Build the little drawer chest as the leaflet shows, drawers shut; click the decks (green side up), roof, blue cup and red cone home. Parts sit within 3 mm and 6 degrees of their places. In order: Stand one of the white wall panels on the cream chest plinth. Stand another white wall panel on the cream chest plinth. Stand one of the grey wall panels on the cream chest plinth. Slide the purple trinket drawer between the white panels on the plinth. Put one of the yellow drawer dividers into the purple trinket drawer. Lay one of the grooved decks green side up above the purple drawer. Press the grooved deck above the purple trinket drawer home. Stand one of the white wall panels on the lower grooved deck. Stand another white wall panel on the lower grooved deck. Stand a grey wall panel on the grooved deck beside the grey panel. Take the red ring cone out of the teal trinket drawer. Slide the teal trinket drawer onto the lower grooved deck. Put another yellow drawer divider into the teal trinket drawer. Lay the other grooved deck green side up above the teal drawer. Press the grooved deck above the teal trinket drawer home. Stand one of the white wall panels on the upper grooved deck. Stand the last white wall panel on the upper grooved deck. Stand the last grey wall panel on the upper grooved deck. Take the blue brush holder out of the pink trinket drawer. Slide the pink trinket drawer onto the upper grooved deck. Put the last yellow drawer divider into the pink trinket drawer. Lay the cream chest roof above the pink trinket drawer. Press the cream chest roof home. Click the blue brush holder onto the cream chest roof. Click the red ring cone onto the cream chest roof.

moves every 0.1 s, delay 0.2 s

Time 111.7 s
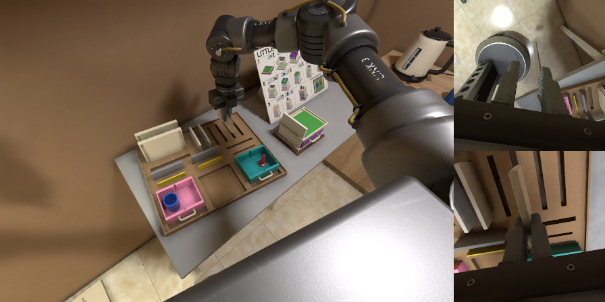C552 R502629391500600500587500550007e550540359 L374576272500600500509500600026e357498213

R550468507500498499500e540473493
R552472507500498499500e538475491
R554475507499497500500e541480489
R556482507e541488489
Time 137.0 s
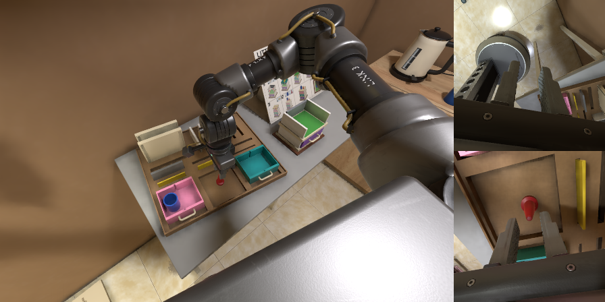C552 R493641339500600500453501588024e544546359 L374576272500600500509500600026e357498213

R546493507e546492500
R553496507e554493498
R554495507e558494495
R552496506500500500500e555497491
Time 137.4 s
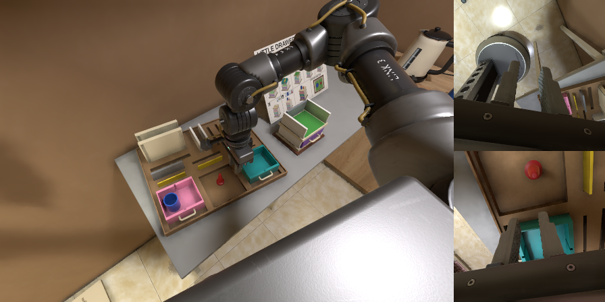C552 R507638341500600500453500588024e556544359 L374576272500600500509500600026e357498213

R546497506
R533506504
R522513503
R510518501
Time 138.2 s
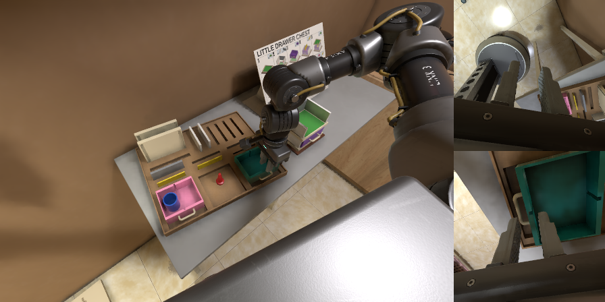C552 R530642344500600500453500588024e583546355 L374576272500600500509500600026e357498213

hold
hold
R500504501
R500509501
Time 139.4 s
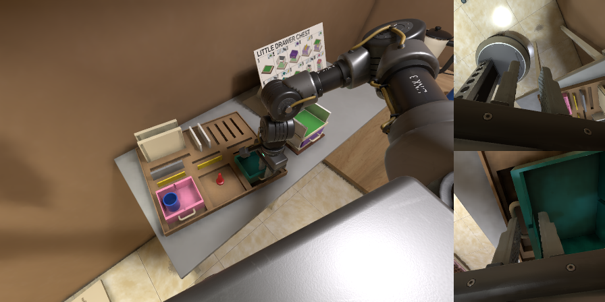C552 R530651344500600500453500588024e582553355 L374576272500600500509500600026e357498213

hold
hold
hold
hold
hold
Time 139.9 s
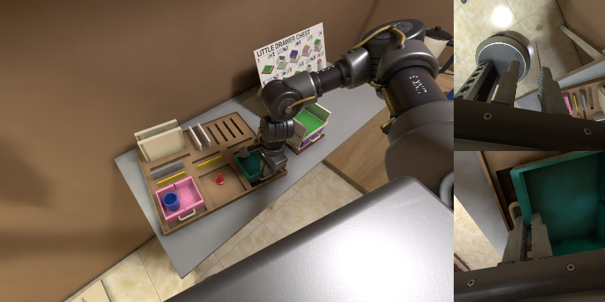C552 R530651344500600500453500588007e582553355 L374576272500600500509500600026e357498213

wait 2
R500493500
R500486500
R500477500e501482499
R501472500e503478499
R506469505e511476496
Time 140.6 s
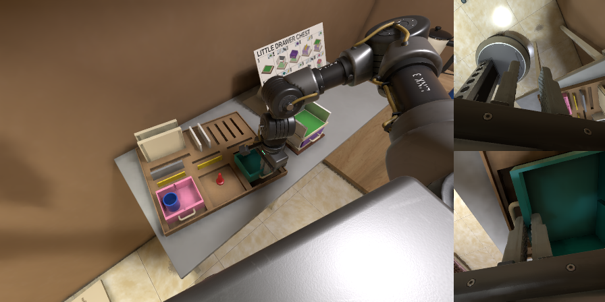C552 R530647344500600500453500588007e583549355 L374575272500600500509500600026e357498213

R512470510500499500500
R522471517500498500500
R528467525501497500500
R534465529500497500500e535477480
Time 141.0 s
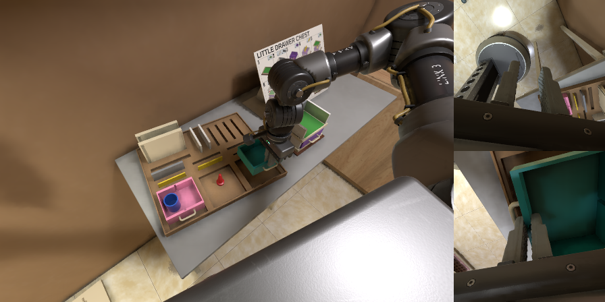C552 R535636348500600500451500587007e590542352 L374577272500600500509500600026e357499213

R535464530500497500500e532475479
R537464532500497500500e531478478
R538467533501496500500e528484479
R540474534501496499500e522486482
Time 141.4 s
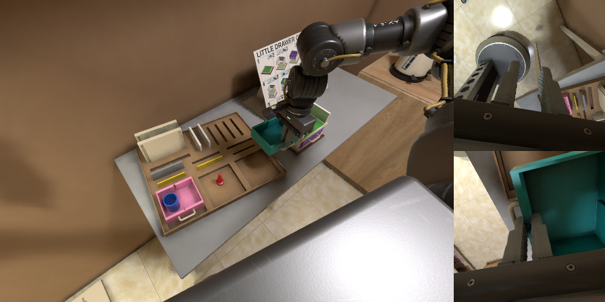C552 R548622360499600499448500585007e603533344 L374576272500600500509500600026e357498213

R543478537501497499500e517488485
R545485539500497499500e513494489
R545490539500497500500e510499492
R543494537501497500500e506500495
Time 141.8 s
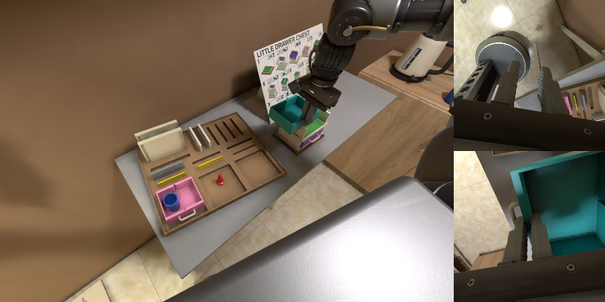C552 R565613374500600500444500583007e611529338 L374576272500600500509500600026e357498213

R539497534501497500500
R529505525501498499500
R520514517
R509518509501499499500
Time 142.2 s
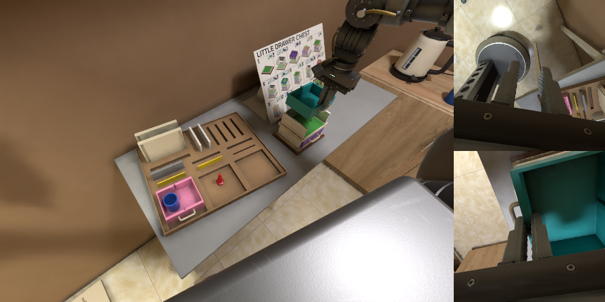C552 R580612386499600499441500580007e612529337 L374576272500600500509500600026e357498213

R503516503
R500509500
hold
R500500500
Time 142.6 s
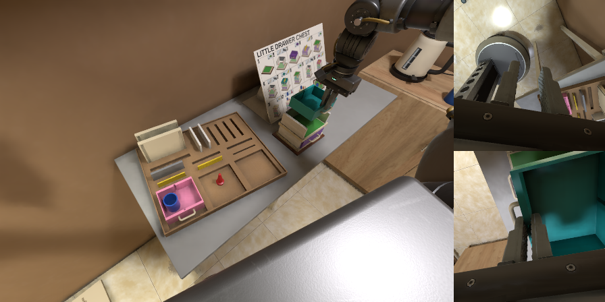C552 R582618389500600500440500580007e612532338 L374576272500600500509500600026e357498213

hold
hold
hold
R499500497501500500500
R498500493501500501500
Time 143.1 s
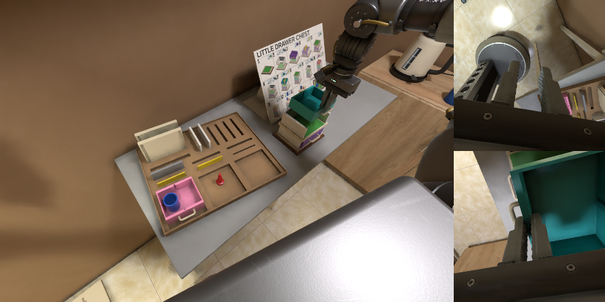C552 R583618389500600500440500580007e612532338 L374576272500600500509500600026e357498213

R498501488502500502500
R497502486502500502500
R498505488
R498505493
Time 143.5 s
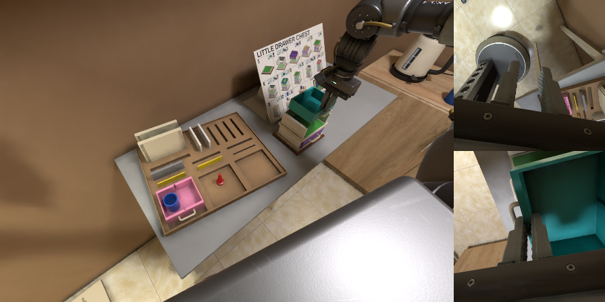C552 R582619386499600502440498580007e616534335 L374576272500600500509500600026e357498213

R500504497
hold
R500500500
hold
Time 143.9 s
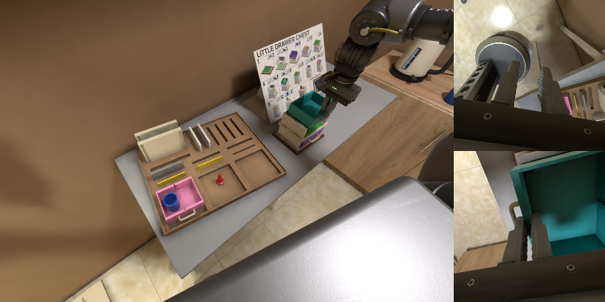C552 R581620383498600502440497580007e617535334 L374576272500600500509500600026e357498213

hold
R500500500
R500503500501499500500
R500505499
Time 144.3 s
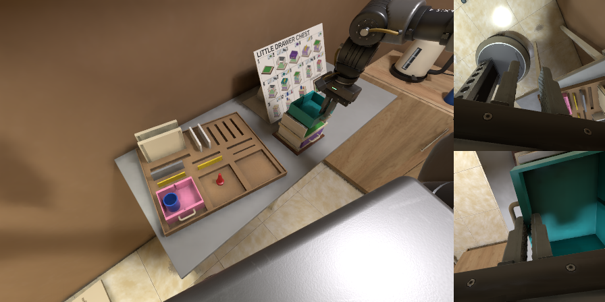C552 R581620383498600502440497580007e617535334 L374576272500600500509500600026e357498213

R500505499
R500505499
R500505500
R499505500
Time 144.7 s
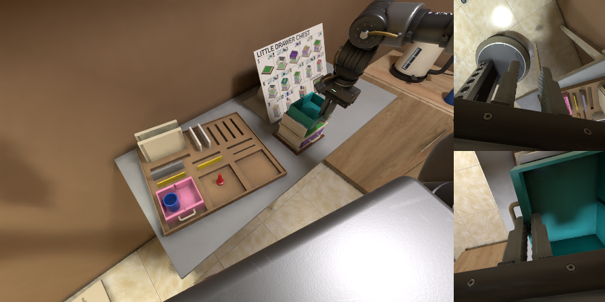C552 R581622383498600503439497579007e617536334 L374576272500600500509500600026e357498213

R499505500
R500505500499500500500
R500505500
R500506500
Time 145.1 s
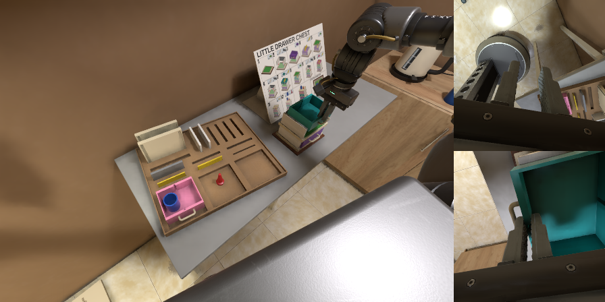C552 R581625383498600503439497579007e617536335 L374576272500600500509500600026e357498213

R500506500
R500505500
R500505500500500499500
R500505500
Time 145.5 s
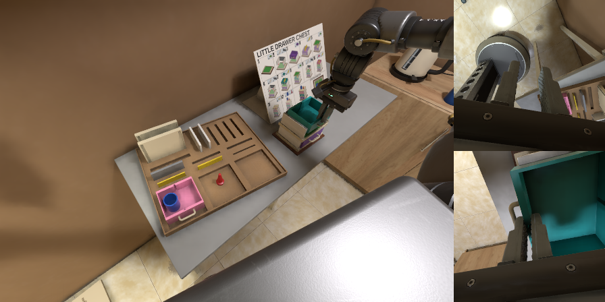C552 R581627383498600502439498579007e616537336 L374576272500600500509500600026e357498213

R499505500
R499505500
R500505500
R500505500499500500500
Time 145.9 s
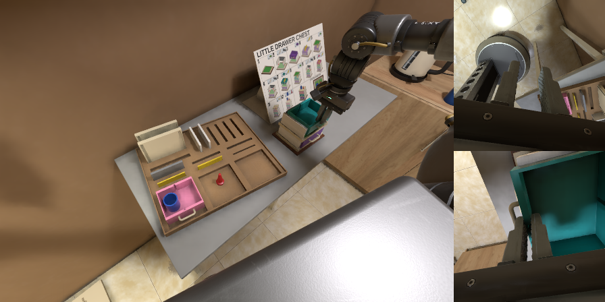C552 R581629383499600501439498579007e615538337 L374576272500600500509500600026e357498213

R500506500
R500506500
R500505500
R500504500
